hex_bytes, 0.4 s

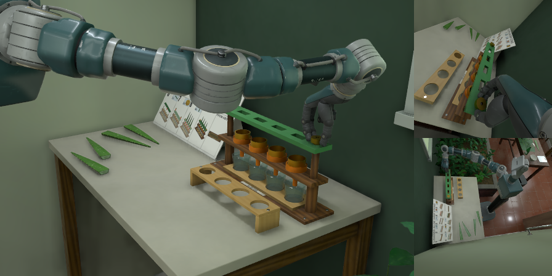R 260 392 1060, 0 100 -1, -42 1 91, 26, tips 14 22 124, 23 63 126, 6 63 126, -10 40 66, -22 39 60. Base. Camera 595, 0 35 94, 100 -1 0

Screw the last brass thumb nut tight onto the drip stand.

7FE7FA8007F57F3AE0EE28209727877ED7767BE8017797B38008007D88098037DF800800800
